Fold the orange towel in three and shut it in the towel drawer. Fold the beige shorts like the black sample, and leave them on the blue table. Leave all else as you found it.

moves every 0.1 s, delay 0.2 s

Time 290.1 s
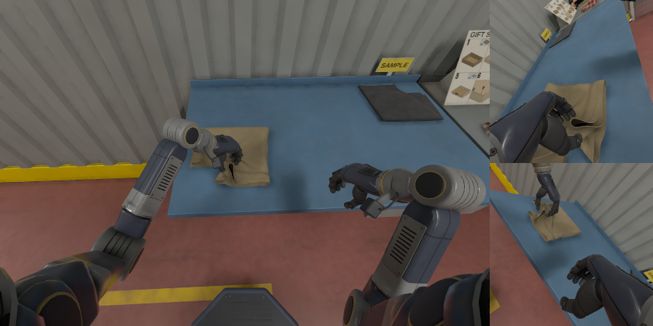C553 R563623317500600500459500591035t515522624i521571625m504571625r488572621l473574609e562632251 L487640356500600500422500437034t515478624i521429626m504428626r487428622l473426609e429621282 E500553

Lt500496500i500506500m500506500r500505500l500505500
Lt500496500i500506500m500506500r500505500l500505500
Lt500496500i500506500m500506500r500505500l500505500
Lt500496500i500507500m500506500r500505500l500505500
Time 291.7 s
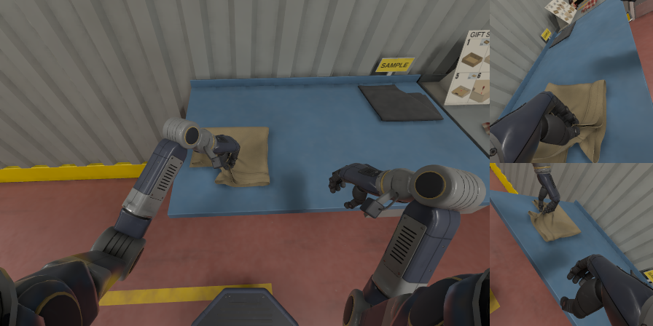C553 R563623317500600500459500591035t515522624i521571625m504571625r488572621l473574609e562632251 L487640356500600500422500437000t515464626i521451625m503450626r487453622l472451609e429621282 E500553

Lt506456475
hold
Lt506456475
Li497525487
Lm503514493
hold
Lm503514492
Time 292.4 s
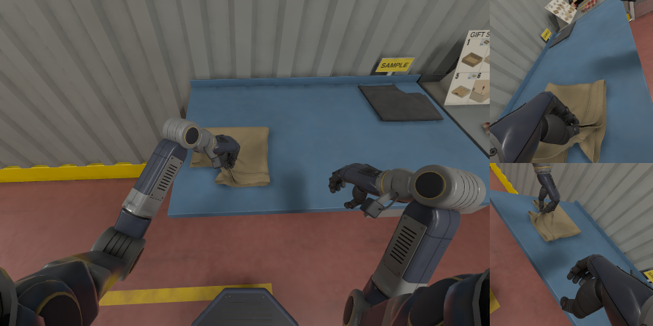C553 R563623317500600500459500591035t515522624i521571625m504571625r488572621l473574609e562632251 L487640356500600500422500437000t515462625i521450625m502451626r487453622l472451609e429621282 E500553

hold
hold
hold
hold
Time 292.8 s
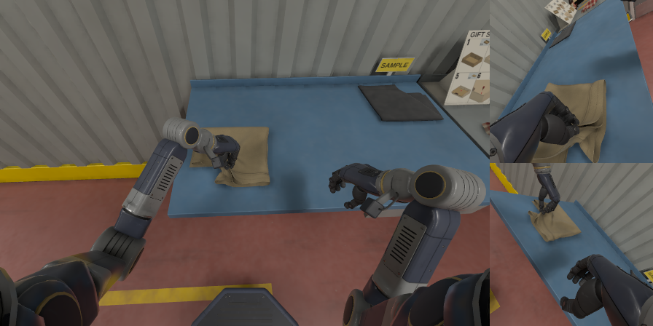C553 R563623317500600500459500591035t515522624i521571625m504571625r488572621l473574609e562632251 L487640356500600500422500437000t515462625i521450625m503451626r487453622l472451609e429621282 E500553

L499500498501500499500
L498499498502500498500
L497499497502500497500
L496500496503500496500
L496500495504500494500
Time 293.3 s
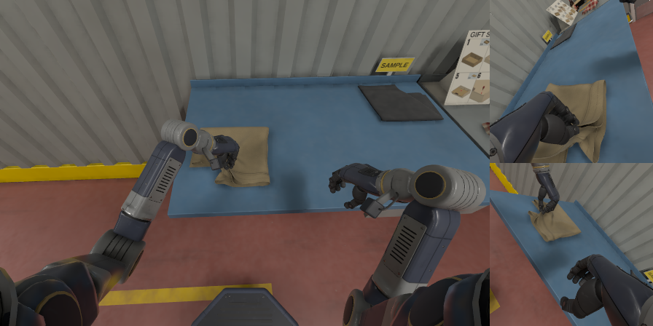C553 R563623317500600500459500591035t515522624i521571625m504571625r488572621l473574609e562632251 L486640356502600502422503437000t515462625i521450625m503451626r487453622l472451609e429622281 E500553

L495500495505500494500
L494500495506500493500
L494501494507500492500
L493501494507500491500
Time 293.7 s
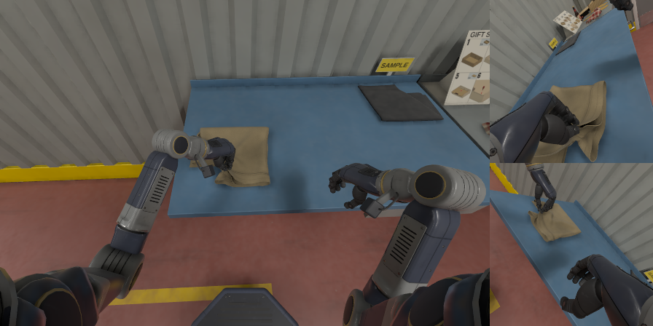C553 R563623317500600500459500591035t515522624i521571625m504571625r488572621l473574609e562632251 L485640355510599508423513438000t515462625i521450625m503451626r487453622l472451609e430625274 E500553

L493501493507500491500
L492502493508500491500
L492502493508500490500
L493502493508500490500
